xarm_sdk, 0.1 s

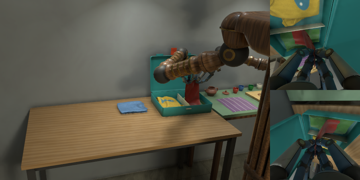R 825 -42 200, 30 38 -88, -72 69 5, 6, tips 0 -11 179, 13 3 180, 1 14 180, -11 -1 179. L 829 42 200, 27 -40 -87, 79 61 -4, 5, tips 0 11 179, 13 -3 180, 1 -13 180, -13 1 179. Base. Camera -895 1008 872, 89 -28 -37, -29 -96 3
right.set_servo_cartesian([824.7, -42.0, 200.1, 177.0, 28.8, -135.2])
right.set_gripper_position(25)
right.move_thumb(0.0, -11.2, 179.5)
right.move_index(13.1, 3.3, 179.9)
right.move_middle(1.1, 14.2, 180.4)
right.move_ring(-11.4, -1.4, 178.8)
left.set_servo_cartesian([829.0, 42.1, 200.4, -177.4, 28.9, 129.1])
left.set_gripper_position(23)
left.move_thumb(0.0, 11.5, 179.2)
left.move_index(13.2, -2.6, 180.0)
left.move_middle(1.4, -13.3, 180.4)
left.move_ring(-12.5, 1.3, 179.3)
base.move(0.0, 0.0, 0.0)

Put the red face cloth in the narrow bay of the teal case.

right.set_servo_cartesian([826.9, -42.2, 198.2, 177.0, 28.8, -135.2])
right.set_gripper_position(0)
right.move_thumb(0.0, -5.4, 175.8)
right.move_index(7.6, 0.1, 177.1)
right.move_middle(-0.2, 7.7, 177.2)
right.move_ring(-5.1, 0.1, 175.5)
left.set_servo_cartesian([831.0, 41.9, 198.3, -177.1, 28.4, 129.3])
left.set_gripper_position(0)
left.move_thumb(0.0, 5.5, 176.0)
left.move_index(7.2, -0.3, 177.1)
left.move_middle(0.3, -7.0, 177.3)
left.move_ring(-6.1, -0.3, 176.0)
base.move(-0.1, 0.0, 0.0)
